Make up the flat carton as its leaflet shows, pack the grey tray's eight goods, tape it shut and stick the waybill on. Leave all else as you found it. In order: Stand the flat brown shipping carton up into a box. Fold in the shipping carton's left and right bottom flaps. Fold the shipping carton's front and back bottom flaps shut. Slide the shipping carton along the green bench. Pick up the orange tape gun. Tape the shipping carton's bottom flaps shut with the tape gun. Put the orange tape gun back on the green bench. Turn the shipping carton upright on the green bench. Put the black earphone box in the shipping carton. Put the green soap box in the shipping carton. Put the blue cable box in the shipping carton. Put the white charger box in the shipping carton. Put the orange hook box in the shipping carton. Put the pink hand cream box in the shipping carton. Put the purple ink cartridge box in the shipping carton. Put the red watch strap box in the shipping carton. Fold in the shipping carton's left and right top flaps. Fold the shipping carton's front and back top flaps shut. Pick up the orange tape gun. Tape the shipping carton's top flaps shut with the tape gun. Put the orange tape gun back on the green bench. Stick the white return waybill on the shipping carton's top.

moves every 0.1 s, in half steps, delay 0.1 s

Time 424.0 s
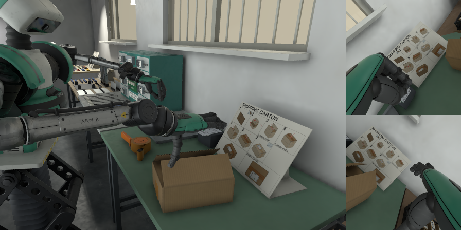C518 R515567389534591526572458555096t515463607i521630607m504630608r487631604l470624585e420525305 L486567521541591491412542520000t512456620i524450626m504449626r487449622l472447610e365520556

L496500500i499501500
hold
hold
hold
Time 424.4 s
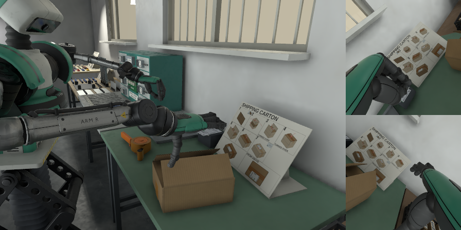C518 R515567389534591526572458555096t515463607i521630607m504630608r487631604l470624585e420525305 L485567521542591491412543520000t512456620i523451625m504449626r487449622l472447610e365519556

Rt500501500i500499501
Rt501504504i500494506m500498502r500499501 Li499501500
Rt501512510i500487512m500490508r500494506l500498502
Rt500519514i500480515m500487512r500486512l501492509
Rt499519512i500482511m500485512r500483513l501489511 L500500500
